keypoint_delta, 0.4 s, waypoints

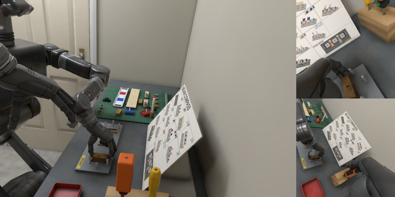R -215 266 393, 0 100 0, 84 0 54, 96, tips 15 -12 123, 21 106 124, 4 106 125, -13 107 122, -28 104 102. L -126 559 611, -4 99 -12, -100 -4 4, 49, tips 14 -14 124, 23 -77 125, 6 -78 125, -10 -43 56, -22 -42 51. Base. Camera 593, 5 43 90, 99 -11 0

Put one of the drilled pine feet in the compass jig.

R500500500t500500500 L495508515523499476495493476t503475496i499511498m500510498r500500500l500500500 B500500500
